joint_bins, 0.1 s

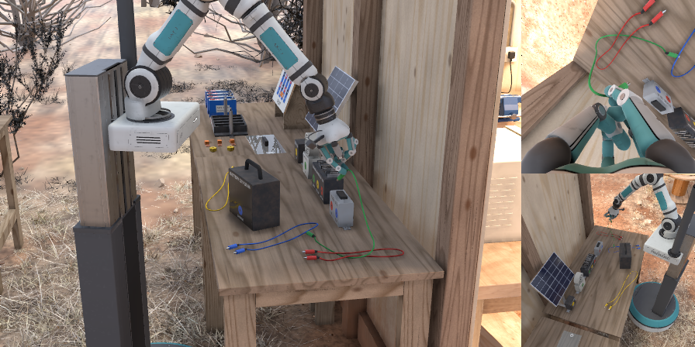R joints 6 29 110 2 18 -99, 655 -57 265, 38 -3 -92, -1 100 -4, 30, tips 0 31 92, 8 -7 149, 3 10 149, -16 22 108, 15 4 109. Torso joints 872. Base. Camera 674 -1905 897, -14 93 -33, 99 14 -1

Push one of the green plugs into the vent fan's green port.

129 120 129 116 128 124 25 128 128 128 128 128 128 128 128 128 128 128 128 128 128 128 128 128 128 128
